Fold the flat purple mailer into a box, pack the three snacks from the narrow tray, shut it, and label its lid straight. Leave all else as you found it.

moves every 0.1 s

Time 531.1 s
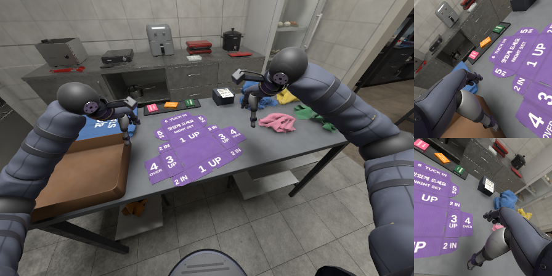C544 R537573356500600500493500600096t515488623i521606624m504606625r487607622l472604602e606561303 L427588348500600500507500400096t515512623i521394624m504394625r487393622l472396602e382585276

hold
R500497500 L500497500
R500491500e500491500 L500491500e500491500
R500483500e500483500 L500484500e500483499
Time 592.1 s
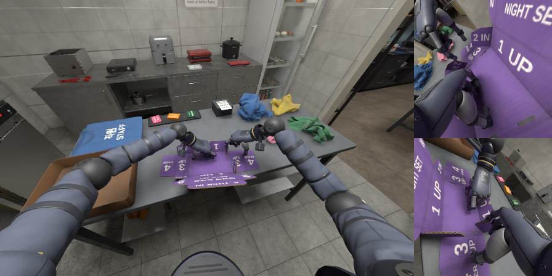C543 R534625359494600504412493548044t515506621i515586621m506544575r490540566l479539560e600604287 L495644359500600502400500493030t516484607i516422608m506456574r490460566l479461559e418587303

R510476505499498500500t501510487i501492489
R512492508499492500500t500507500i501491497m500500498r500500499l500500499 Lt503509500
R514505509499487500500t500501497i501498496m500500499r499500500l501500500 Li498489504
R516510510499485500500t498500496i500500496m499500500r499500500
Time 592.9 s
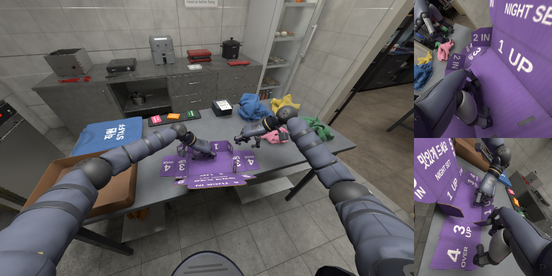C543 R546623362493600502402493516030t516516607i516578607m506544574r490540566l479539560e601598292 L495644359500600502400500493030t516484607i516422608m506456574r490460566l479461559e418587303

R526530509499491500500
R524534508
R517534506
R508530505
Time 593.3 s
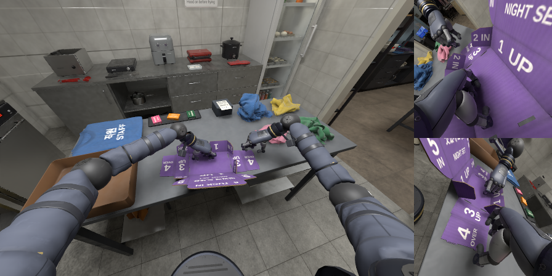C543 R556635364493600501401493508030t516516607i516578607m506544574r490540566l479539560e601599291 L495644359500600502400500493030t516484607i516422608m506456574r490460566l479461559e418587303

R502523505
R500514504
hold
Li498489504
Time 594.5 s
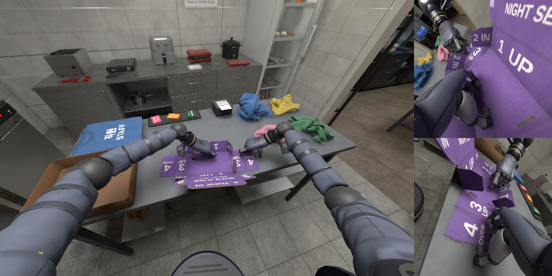C543 R554644364493600501401493508032t515514607i516578607m506544574r490540566l479539560e599603290 L495644359500600502400500493030t516485607i516423608m506456574r490460566l479461559e417587303

R492503503 Lt503508499
R493501503
R494499503t501503499 Lt503507499
R493496504t501504498 Lt503506499
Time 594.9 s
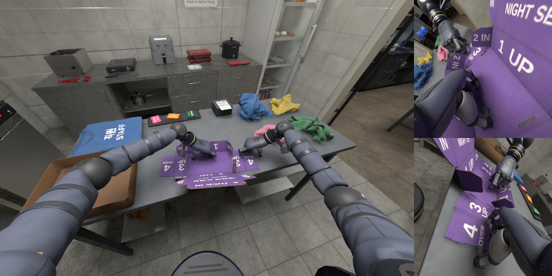C543 R554643364494600501401493508033t515513608i516578607m506544574r490540566l479539560e599602290 L495644359500600502400500492031t516485607i516423607m506456574r490460566l479461559e417587303

R492493504t502505498
R491491503t502506497 Li498488504
R489490503
R487490503t502507496 Lt503505499
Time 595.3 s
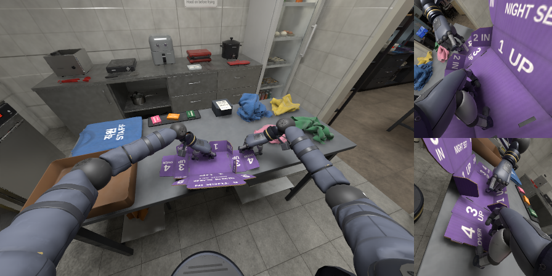C543 R552638364494600501401494508033t516513608i516578607m506544574r490540566l479539560e599601291 L494644359500600502400500493031t516485607i516422607m506456574r490460566l479461559e417587303

R485490503 Li498488504
R483492502t501507496
R480494502 Li498488504
R484496502
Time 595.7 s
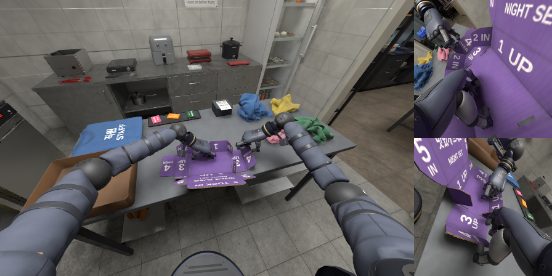C543 R548631364494600502401493508027t516519605i516578607m506544574r490540566l479539560e599600293 L494644359500600502400501493030t516484607i516421607m506456574r490460566l479461559e417587303

R498497504
R512499506t501500499
R520505506t500497501 Lt504507499
R520514505t499495502 L495530499
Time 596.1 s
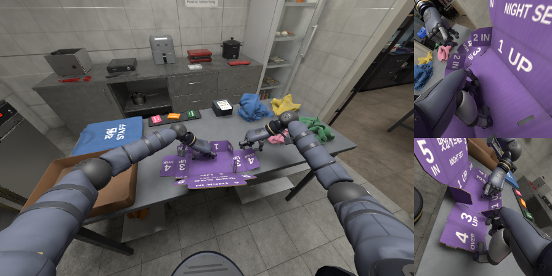C543 R553631364493600501401493508026t517520605i516578607m506544574r490540566l479539560e601599292 L495644359501600502400501493030t516483606i516421607m506456574r490460566l479461559e418587303

R514522505 Li498490504
R507526505 Lt504508499i498490505
R502528505 L496530498i498491505
R497525504
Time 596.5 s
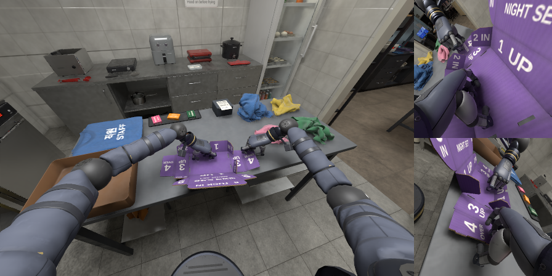C543 R556641364493600501401493508029t516516607i516578607m506544574r490540566l479539560e600601290 L495644359501600502400501493030t516484607i516421607m506456574r490460566l479461559e418587303

R488515504 L495530498
R483500503 Li498491505
R484482503 Lt504507499
R485470503
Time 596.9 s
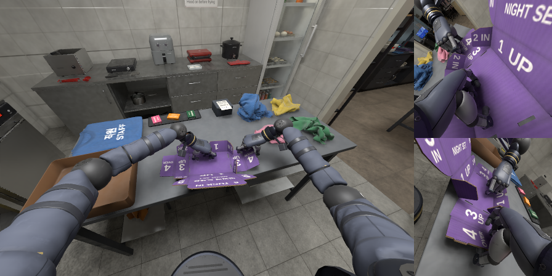C543 R550637363493600501401493508030t516516607i516578607m506544574r490540566l479539560e598602291 L495644359500600502400501493030t516484607i516421607m506456574r490460566l479461559e418587303

R483467503e501489508
R479470502
R474473502
R470478502
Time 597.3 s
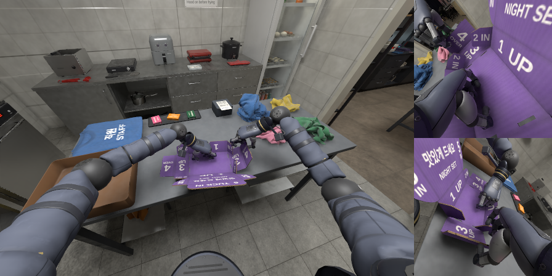C543 R539623362493600501401493508030t516516607i516578607m506544574r490540566l479539560e597599295 L495644359500600502400501493030t516484607i516422607m506456574r490460566l479461559e418587303

R466482502 Li498491505
R464487501
R462494501
R460500501
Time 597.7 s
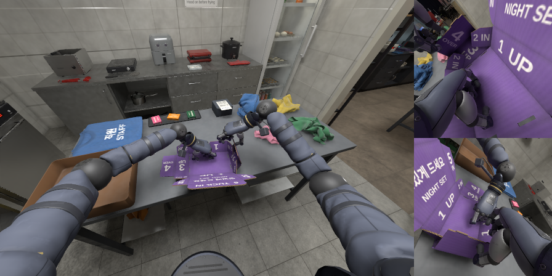C543 R523617361493600501401493508030t516516607i516578607m506544574r490540566l479539560e590598300 L495644359500600502400501493030t516484607i516422607m506456574r490460566l479461559e418587303

R460506501
R473506502
R504496506 Li498492505
R530486508
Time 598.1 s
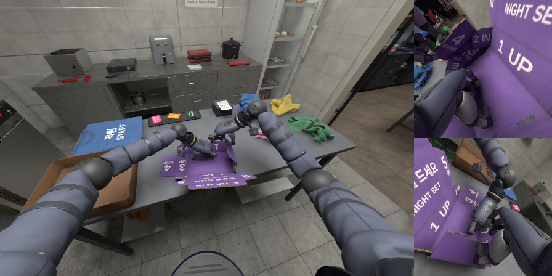C544 R518615360493600501401493508030t516516607i516578607m506544574r490540566l479539560e586599302 L495644359501600502400501493030t516484607i516422607m506456574r490460566l479461559e418587303

R538480508
R530482507
R515492506 Lt504506499
hold
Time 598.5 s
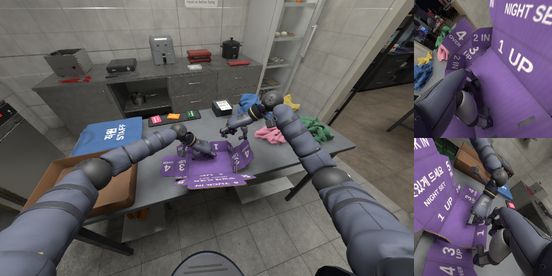C543 R528609361493600501401493508030t516516607i516578607m506544574r490540566l479539560e592595302 L495644359501600502400501493030t516484607i516422607m506456574r490460566l479461559e418587303

hold
R483510502499495497500 L495521499t505509501i497488507
R465517499499490495500 L496512499t505514508i498480516
R461525498500490495500 L495503500t507522513i498477517e496496501
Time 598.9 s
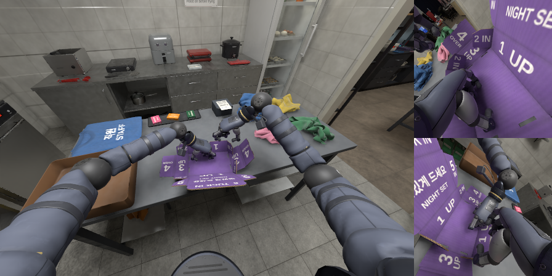C544 R518613359498600500400498499030t516516607i516578607m506544574r490540566l479539560e586595303 L495642358501600501400501493039t520494612i516423615m506456574r490460566l479461559e417586302

R466531498500492496500 L491495499499498501500t501521513i499477515
R477541501500494498500 L479491497499495502500t497509509i501480507
R487548504500496499500 L468485495499493502500t494500505i503494501
R492546503 L461475490500493500500t495495503
